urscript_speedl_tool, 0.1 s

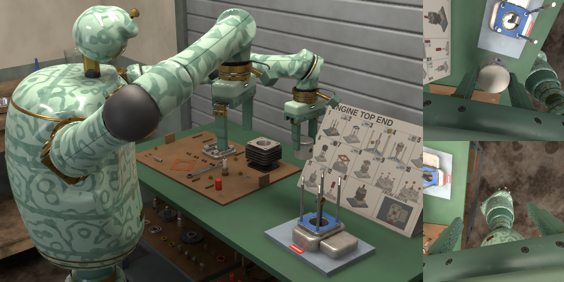R 37 417 1055, 0 100 0, -46 0 -89, 110. L 233 572 1372, 1 100 0, -79 0 -61, 49. Base. Camera 833, -1 38 93, 100 3 0

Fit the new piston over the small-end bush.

speedl(in_tool([0.000, 0.000, 0.000, 0.00, 0.00, 0.00]), a=5) # right
rq_move(0) # right
speedl(in_tool([0.000, 0.000, 0.000, 0.00, 0.00, 0.00]), a=5) # left
rq_move(158) # left
set_base([0.078, -0.113, -0.25])
